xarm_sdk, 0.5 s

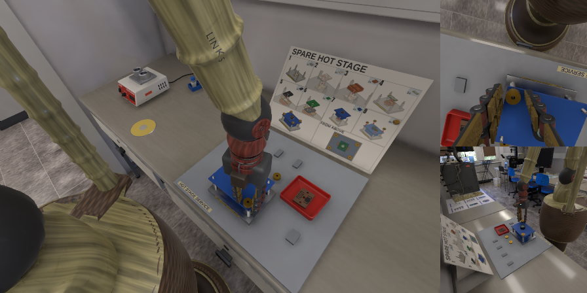R 282 272 110, 0 0 -100, -97 24 0, 38. Base. Camera 335 0 615, -25 64 -73, 96 25 -10
arm.set_servo_cartesian([282.1, 272.1, 110.2, 179.9, 0.0, -103.7])
arm.set_gripper_position(242)
base.move(0.0, 0.0, 0.0)

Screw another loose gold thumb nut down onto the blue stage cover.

arm.set_servo_cartesian([293.3, 297.0, 142.9, 180.0, 0.0, -57.3])
base.move(0.2, -0.1, 0.0)
